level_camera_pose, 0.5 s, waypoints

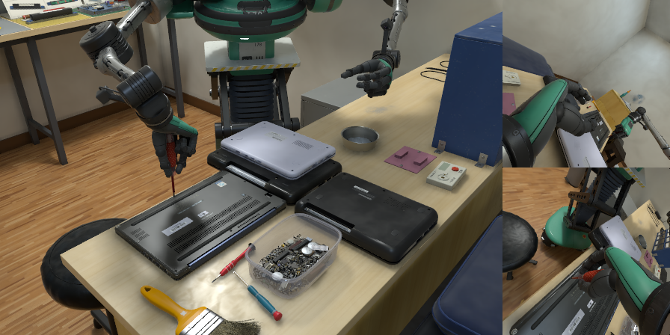R -180 495 831, -2 98 -17, 40 17 90, 9, tips 15 33 124, 24 58 125, 6 56 125, -10 43 56, -22 42 51. L 239 377 1041, -89 2 -46, -46 3 89, 42, tips 15 -18 124, 23 -75 126, 6 -75 125, -10 -40 66, -21 -39 60. Base. Camera 584, -1 51 86, 100 2 0
R455624458498598483540517590009t500500500i500500500m500500500r500500500l500500500 L560594510411502454454503589042t500500500i500500500m500500500r500500500l500500500 B500500500

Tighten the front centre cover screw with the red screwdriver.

R455624457490599486580516558001t502516495i498491497m500497499
